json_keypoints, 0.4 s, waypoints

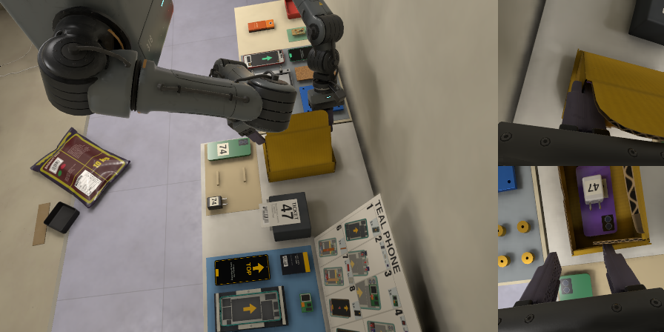R 261 30 911, 41 9 -91, 21 -98 0, 56. L 473 36 930, 10 -44 -89, -96 -26 3, 2. Base. Camera 415 -652 1868, -16 50 -85, 99 9 -13
{"right": {"points": [212.2, 19.2, 1020.4, 253.4, 66.8, 911.5, 269.3, -7.5, 911.5]}, "left": {"points": [461.4, 89.2, 1036.8, 462.2, 33.4, 930.0, 483.5, 39.2, 929.4]}, "base": [0.0, 0.0, 0.000]}

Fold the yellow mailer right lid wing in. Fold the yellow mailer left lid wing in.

{"right": {"points": [209.5, 27.6, 1005.3, 250.8, 75.3, 896.4, 266.7, 0.9, 896.4]}, "left": {"points": [454.6, 118.6, 1011.3, 458.1, 46.3, 914.8, 480.7, 52.2, 914.0]}, "base": [0.0, -0.1, 0.000]}
